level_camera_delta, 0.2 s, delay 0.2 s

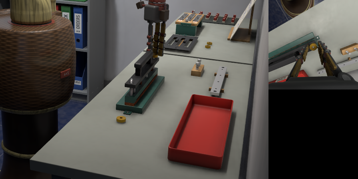R 97 451 1565, 1 100 0, 63 0 77, 37. Base. Camera 574, 2 36 93, 100 -5 0

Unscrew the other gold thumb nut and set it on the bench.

R500500500500611500500 B500500500
